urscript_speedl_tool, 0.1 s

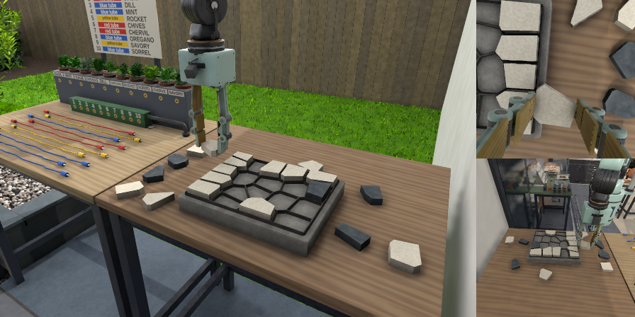R -80 357 835, 0 100 0, -83 0 56, 64. Camera 472, -1 44 90, 100 2 0

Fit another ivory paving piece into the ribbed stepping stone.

speedl(in_tool([0.040, -0.247, -0.020, 0.00, -0.03, -0.31]), a=5)
rq_move(176)
